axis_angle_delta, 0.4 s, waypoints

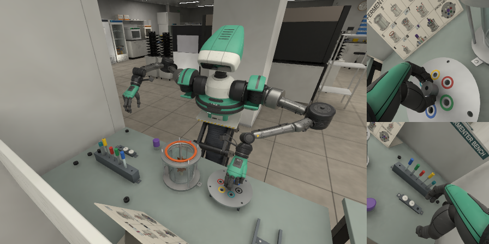R 340 -442 264, 1 -1 -100, 100 0 1, 66, tips 15 6 124, 24 87 125, 6 87 125, -10 40 66, -22 39 59. L 470 201 75, 0 0 -100, -100 9 0, 25, tips 15 -27 124, 24 -67 125, 6 -67 125, -10 -41 57, -22 -42 51. Base. Camera 1022 244 703, -77 -39 -51, -45 89 -1

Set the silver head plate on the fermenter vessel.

right position: -0.1 0.0 0.0; gripper: 6.5; thumb: 0.0 0.0 0.0; index: 0.0 0.1 0.0; middle: 0.0 0.0 0.0; ring: 0.0 0.1 0.0; little: 0.1 0.0 0.0
left position: 0.1 -0.6 9.3; rotation: 0.91 0.02 -0.41 0.1; gripper: 1.0; thumb: 0.1 -2.2 -0.6; index: -0.2 1.2 -0.4; middle: -0.1 1.1 -0.4; ring: 0.0 -0.2 -0.1; little: 0.0 0.0 0.0
base: 0.0 0.0 -0.1
